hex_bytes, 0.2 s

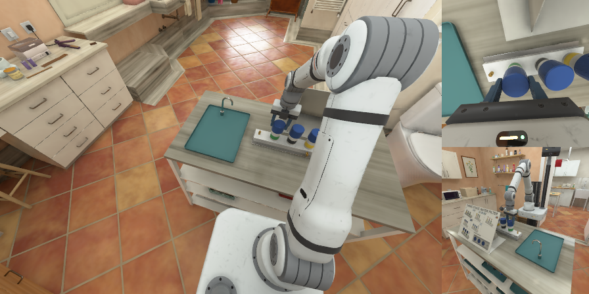R 275 568 535, 0 100 -1, 92 -1 -40, 55. Camera 1551, 0 81 58, 100 0 0

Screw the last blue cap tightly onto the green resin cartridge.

8017FF8007F27EEBD18BF
